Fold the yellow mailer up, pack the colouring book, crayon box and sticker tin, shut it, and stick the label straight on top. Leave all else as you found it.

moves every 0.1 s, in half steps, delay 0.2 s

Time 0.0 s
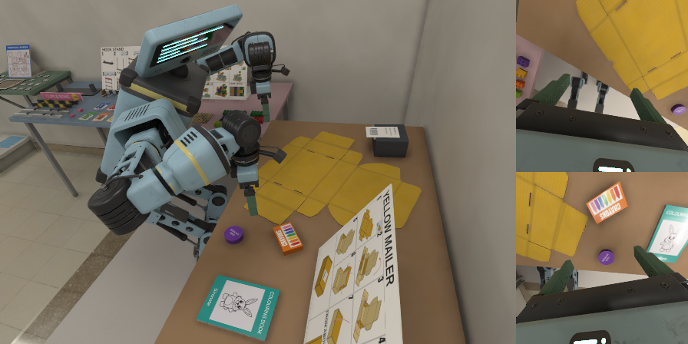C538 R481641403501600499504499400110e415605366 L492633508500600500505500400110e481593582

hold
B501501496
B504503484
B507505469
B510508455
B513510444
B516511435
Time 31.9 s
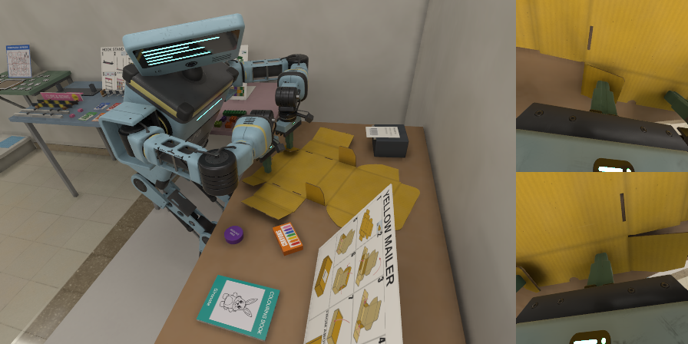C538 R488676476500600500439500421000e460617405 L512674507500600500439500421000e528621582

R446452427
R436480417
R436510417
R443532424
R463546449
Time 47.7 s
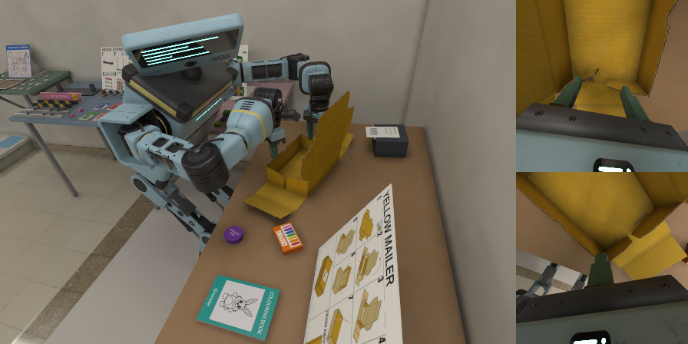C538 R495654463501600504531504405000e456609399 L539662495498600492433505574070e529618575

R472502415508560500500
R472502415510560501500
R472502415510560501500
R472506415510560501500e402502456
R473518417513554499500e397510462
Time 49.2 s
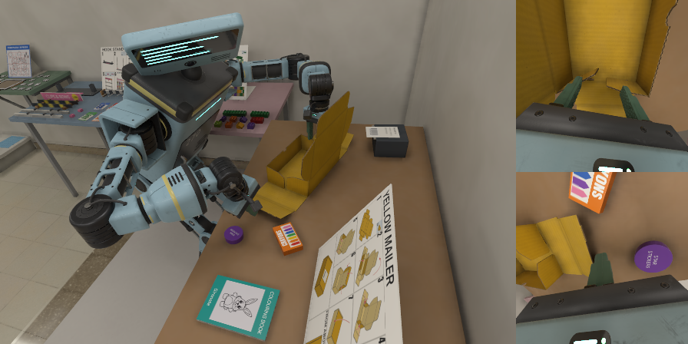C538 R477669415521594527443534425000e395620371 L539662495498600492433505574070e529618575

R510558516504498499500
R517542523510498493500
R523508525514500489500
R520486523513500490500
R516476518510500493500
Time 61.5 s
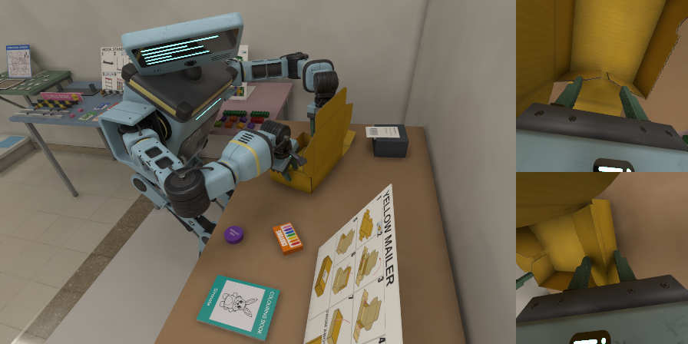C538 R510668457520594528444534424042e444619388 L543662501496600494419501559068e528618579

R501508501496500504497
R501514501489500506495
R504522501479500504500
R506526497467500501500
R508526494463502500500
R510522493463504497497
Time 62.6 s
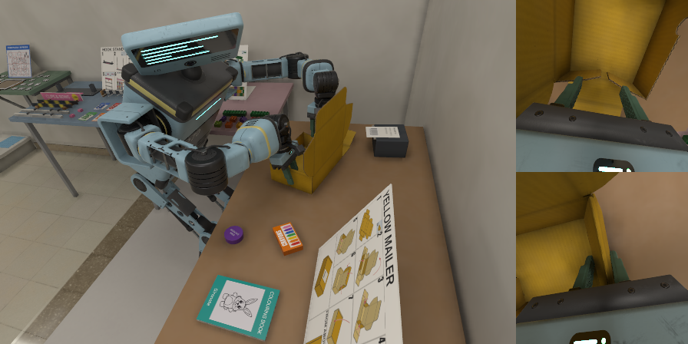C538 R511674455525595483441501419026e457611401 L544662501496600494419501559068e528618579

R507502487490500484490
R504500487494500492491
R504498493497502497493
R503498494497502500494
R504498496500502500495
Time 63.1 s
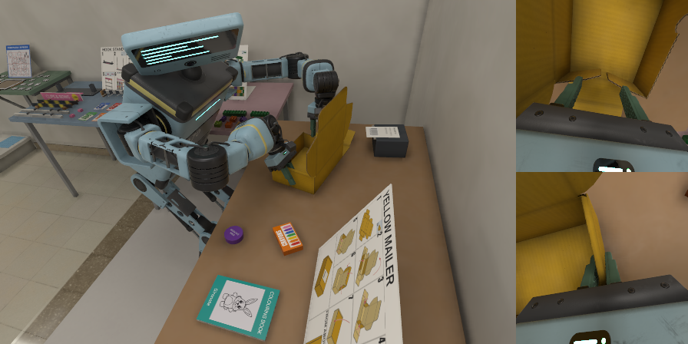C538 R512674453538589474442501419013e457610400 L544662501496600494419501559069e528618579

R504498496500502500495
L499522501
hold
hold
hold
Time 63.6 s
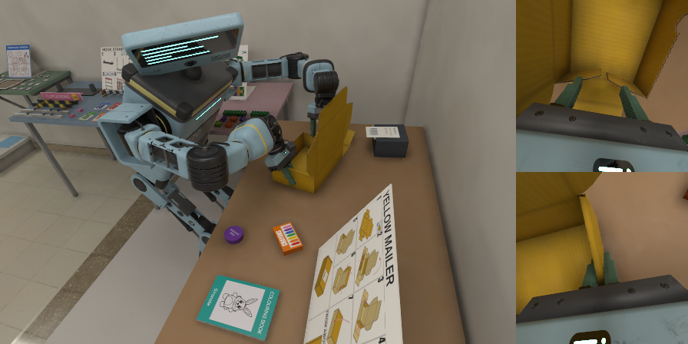C538 R511674452537589473442500418009e457610400 L544662501496600494419501559068e528618578

R504498499
hold
hold
R504510499500504497508
R504522499
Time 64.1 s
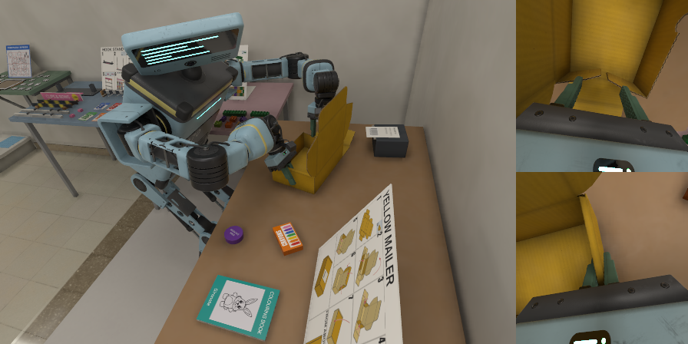C538 R511674452537589473442500418008e457610400 L544662501496600494419501559068e528618578

R504536499
R504548499e506522506
R504556499e507522507
R504554499501502501508
hold
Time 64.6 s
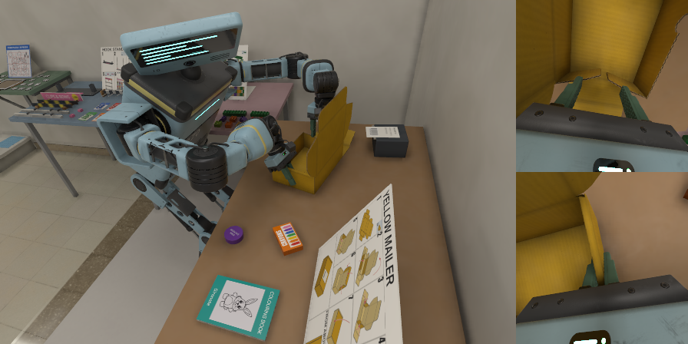C538 R511675452538588473442500419010e457611400 L544662501497600494419501559068e528618578

R506538497497500497508
hold
hold
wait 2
R507528496497500497490 L497508500501502501503
R507524496 L496494499501502501482
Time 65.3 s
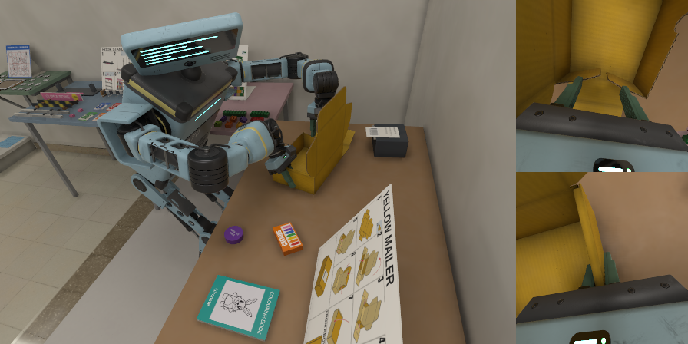C538 R511677452536589474441500419010e457612401 L543662501496600494419501559068e528618578

R507522496 L500472506
L511456514500496500460
L521468524501474504460
L527492532501450507464
L531502537503440508500e496494527
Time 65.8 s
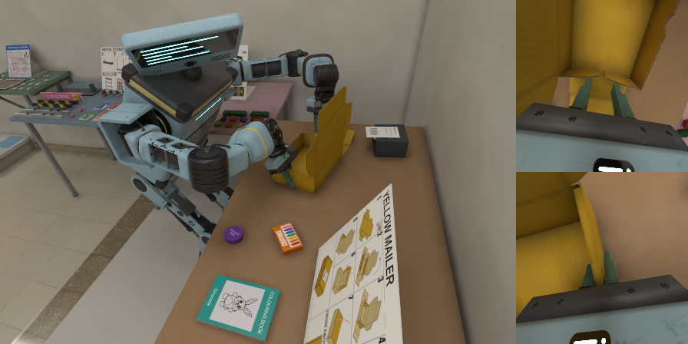C538 R511677452536590474442500419009e457612401 L544655503496600494417500556029e528616579

L530502535503440508500e496492527
L530502535503440508500
L531502537503440508500
L530502535503440508500
L530502535503438508500
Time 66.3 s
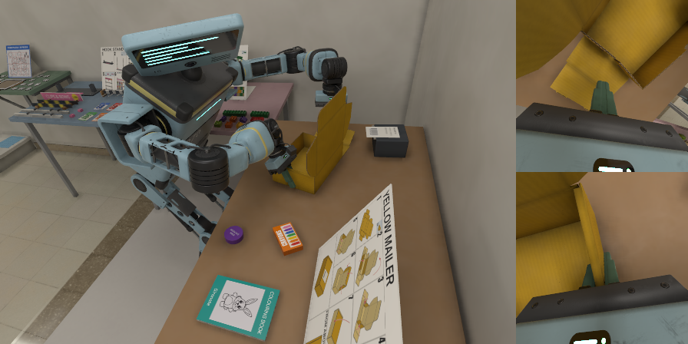C538 R511677452536590474442500419009e457612400 L552655514491599492400491498000e527615588

L531502534501438507500
L533504535501440507500e493496524
L530506535503440508500e492494525
L530506535503440508500
L533518535499448510500
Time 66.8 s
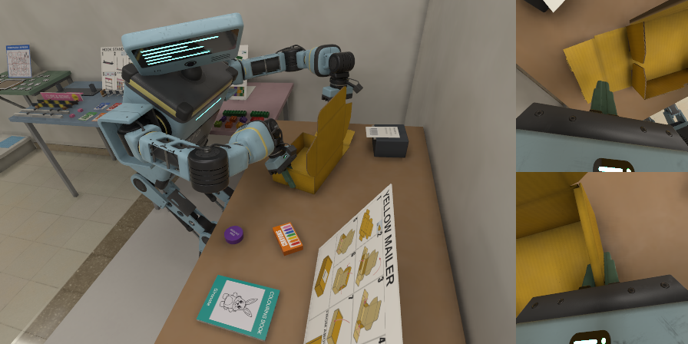C538 R511677452536590474442500419009e457612400 L559655524490599489416485448000e525615593

L537532540493458513500
L538560547486476517500
L538578547479492518500
L525556531484498513500
L510520510
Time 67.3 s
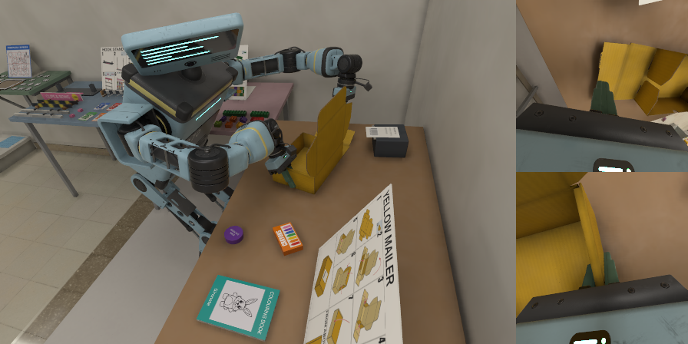C538 R511677452536590474442500419009e457612400 L567664535483596477443472423000e523619600

hold
hold
L497536503499496501500
L489562503497492503500
L484546490490494507500e492516514
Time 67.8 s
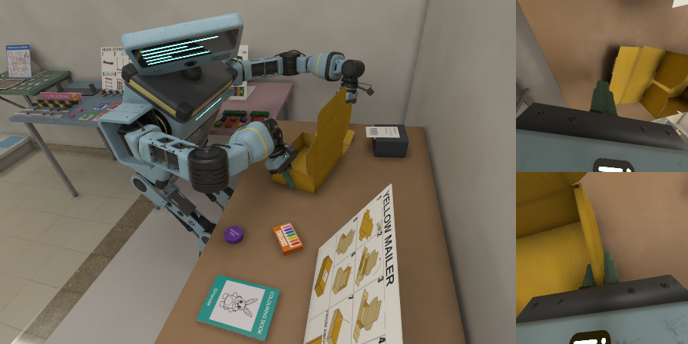C538 R511677452536590474442500419009e457612400 L569669538480594472445466424000e522623602

L484510476484498510500
L487486476486500509500
L489476480490500507500
L489474480494500506500
L487478476496502504500
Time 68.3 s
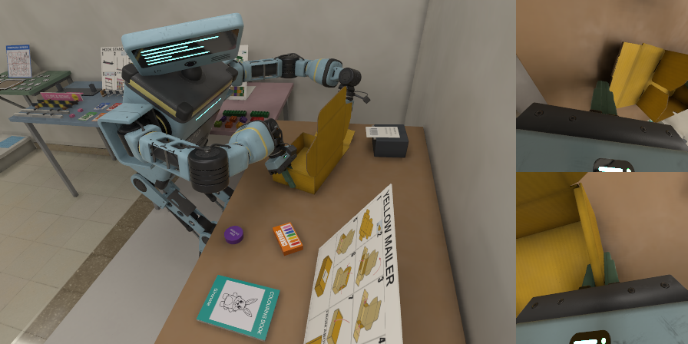C538 R511677452536590474442500419009e457612400 L565675534475589463450455426000e520626604

L483488472496502504500
L480502466496500504500
L479522465
L480532469499500501520
L486528477496500504500
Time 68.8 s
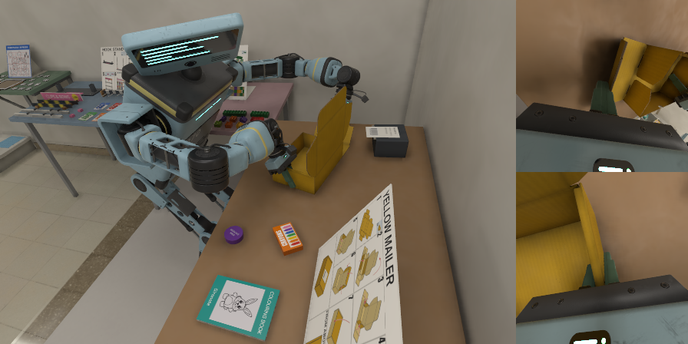C538 R511677452536590474442500419009e457612400 L560671527472587459451450428000e520627603

L484520476492502508536
L491504483486502511500
L497486489480500514530
L493486484477500517500
L490490479477500514500
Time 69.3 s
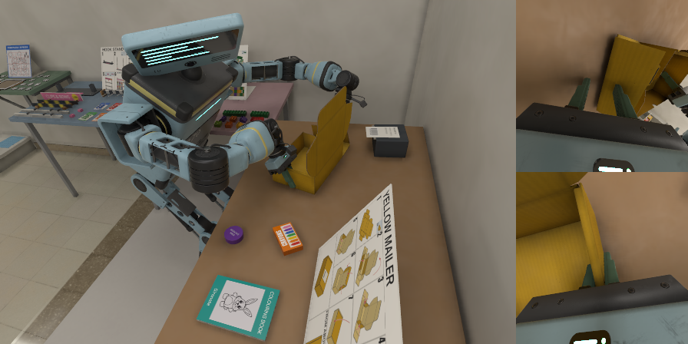C538 R511677452536590474442500419009e457612400 L557672523467581452454441433050e520629603

L494496486486500509500
hold
L500502497
hold
hold
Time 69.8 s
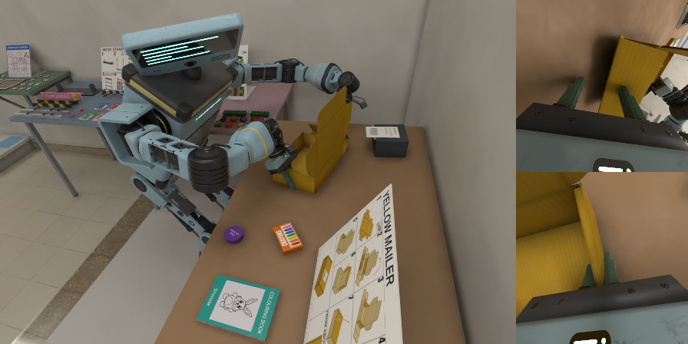C538 R511677452536590474442500419009e457612400 L555670521461571442460430441064e520632603

L490498482494500506505e501496499
L479490465489500508500e501502496
L474486458492500506500
L473486456500500503492
L472484455510500496500
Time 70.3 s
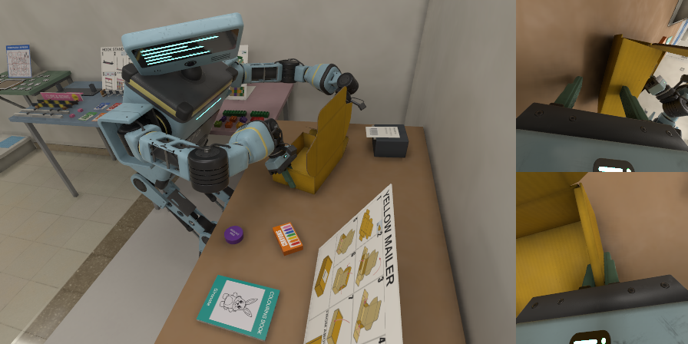C538 R511677452536590474442500419009e457612400 L552667515458566437463425446069e520632602

L473482456517500489487
L474486460520500486500
L479494465523500486496
L484504473524502484500
L490510482521502484500
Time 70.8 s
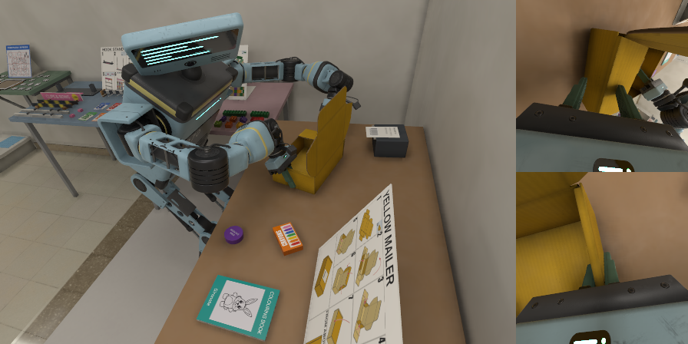C538 R511677452536590474442500419009e457612400 L545663505464576446458435437049e522629599

L496510490514500491500
hold
hold
L501516496511500492495e506486489
L500526492524500484491
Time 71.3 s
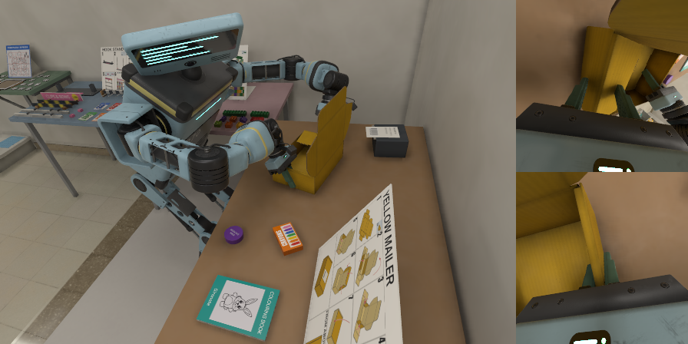C538 R511677452536590474442500419009e457612400 L542664501470585456453447429049e524626593

L503530494530500482500
L504530499528500480497
L506532500523500475500
L510530499516500467497
L511526497511498463500
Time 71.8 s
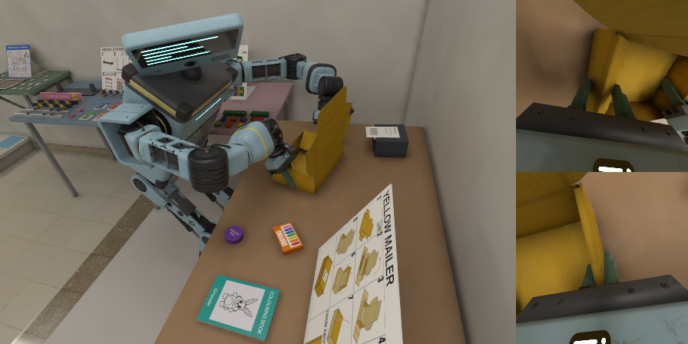C538 R511677452536590474442500419009e457612400 L542669501485596476446471421038e527622587

L511522494508496463500
L513516496504496465500
L514510497500496466493
L518506499491496466500e496500516
L520506497484498470490e493504530
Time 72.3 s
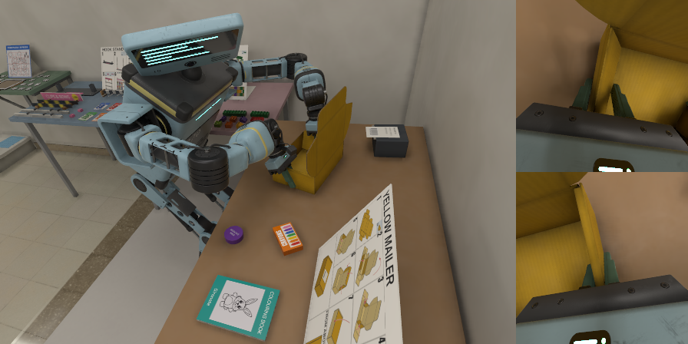C538 R511677452536590474442500419009e457612400 L545674500518597484443497418031e527620585

L520504503486500477500e493504530
L513502501489500486490
L514500503496500493490
L510498499499500499493
L508498500499498499493
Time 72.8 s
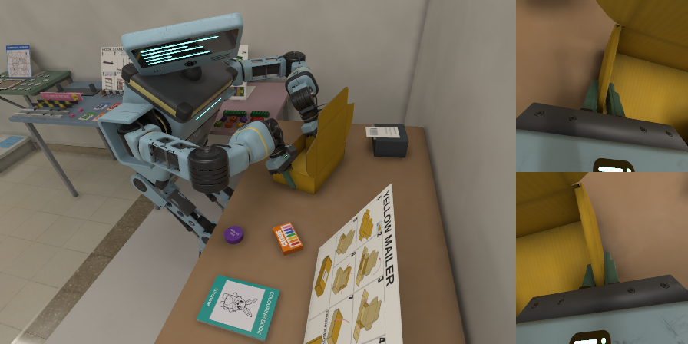C538 R511677452536590473441500420009e457612401 L547674501538589474444500417014e526621591

L507498499499498499494
L506500497499498499495
L506500497499498499495
hold
hold
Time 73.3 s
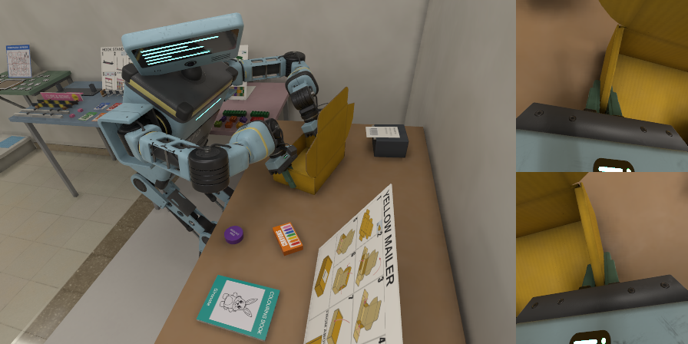C538 R511677452536590473440500420009e457612401 L548674501538589474443501418008e525621592

hold
L504510496499498499508
L504522496
L504536496499498499508
L503548497501498501508
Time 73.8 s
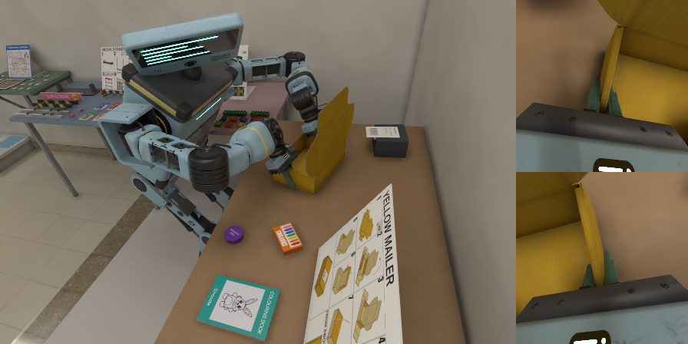C538 R511677452536590473440500420009e457612401 L548674501539588474443501418009e525621592

L501546499501498504500
L501546499
hold
L503540497500500500508
hold
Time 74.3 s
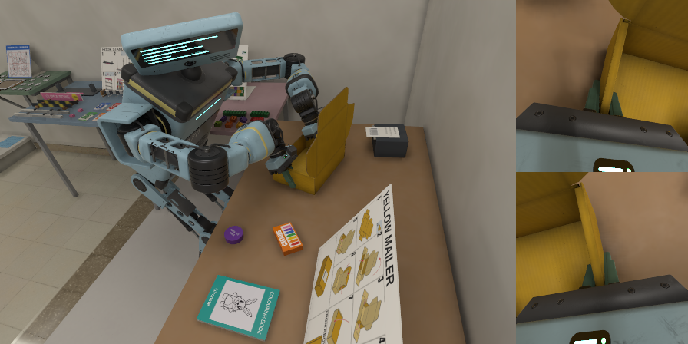C538 R511677452536590474440500420009e457612401 L548677501538589474444500417010e525623591

hold
R513512493497494494525 L504522496499500499524
R520504489497490494500 L504506496
R518492487 L506492497
R508476492499496499500 L504476499499500499500
R499446501506498508500 L499448501506500508500e504464493
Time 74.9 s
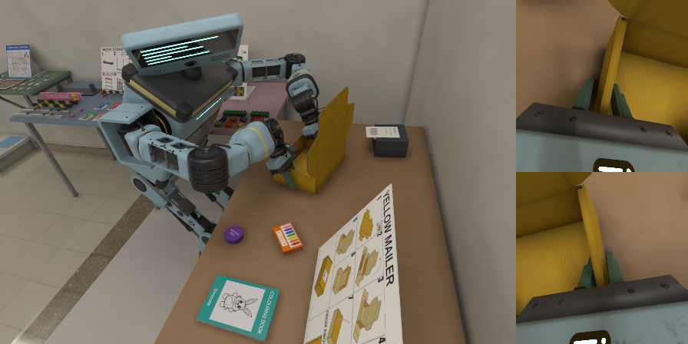C538 R513677451538589475443500418033e456611400 L548677501537589475444500417034e525623591

R492422506514500520500 L493422504514500520500
R492412506518500527500e490454496 L492412506518500527500
R484416504520498528511 L483416509520498528511
R453440499517494525500 L443440514517494525500
R417468490513488521500 L402468518513490521500
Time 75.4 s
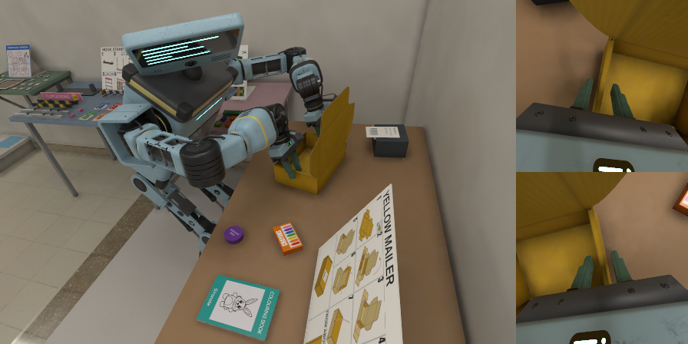C538 R512662451526595482444500417034e454604399 L547662501526595483444500417034e527614587

R398482486510486518500 L384480520511486517500e500482494
R397482485509486517500 L381480520511484517500e500476492
R398482483510486518500 L381482523510486518500
R404484486510486518500 L388484521509486517500
R441492492 L431492513508492511500
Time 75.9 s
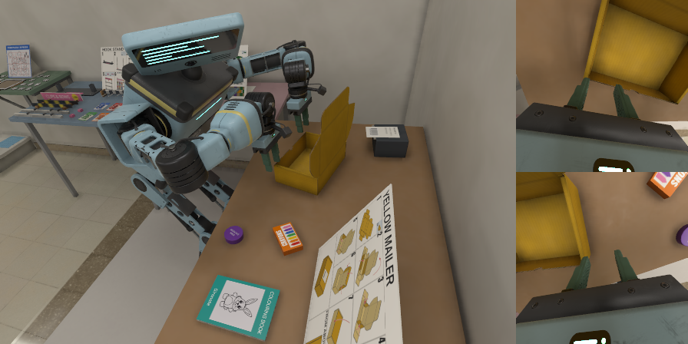C538 R492651449508600496453500412045e443600389 L523651506508600496453500412045e527606584

R479500496 L476498504
R497502500500500503500 L499502501500498503500
hold
hold
hold
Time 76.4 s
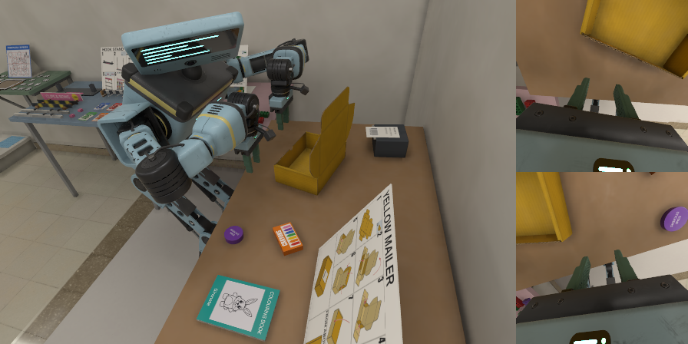C538 R478649447500600501458501409045e436601384 L508648509500600501458501409045e527605582

hold
L499500499
R500500500
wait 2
B501499496
B502497485
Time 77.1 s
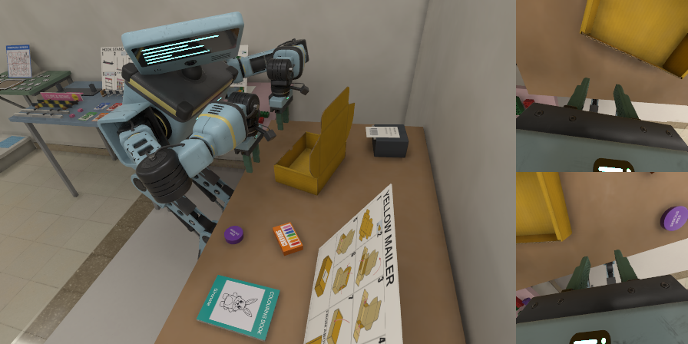C538 R478649447500600501458501409045e436601384 L507648508500600500459500409045e527605581

B504494470
L499500499 B507491455
B509489443
B509487435
B509486431
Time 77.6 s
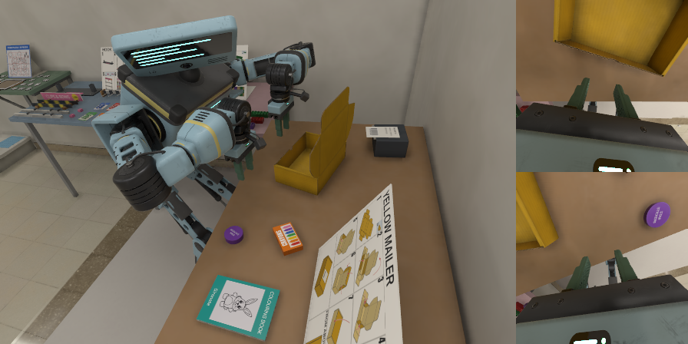C538 R471648436500600501449500414045e425601378 L506648494500600500449500414045e533605568

B510486432
B509488436
B508489444
B506491455
B505494469
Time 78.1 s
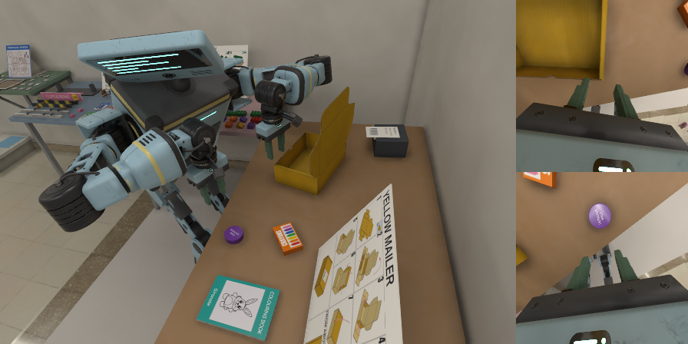C538 R449649412500600501429501429045e390601368 L498648459500600501429501429045e542605525

B502497485
hold
hold
hold
hold
